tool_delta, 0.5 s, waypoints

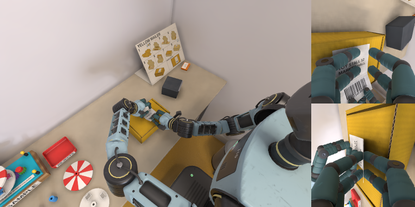R 18 715 435, -59 55 59, 39 84 -38, 0, tips 19 -5 130, 19 6 130, -19 6 130, -19 -6 130. L -36 719 497, 43 74 51, 48 -67 57, 13, tips 19 17 131, 19 -13 130, -19 -12 129, -19 17 131. Base. Camera 1595, 2 80 60, 100 -3 0

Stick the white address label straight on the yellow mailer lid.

R500492497500500500529t500483501i500518501m500519500r500484500 L500499503500500501512t500500500i500489503m500486505r500500500 B500500500
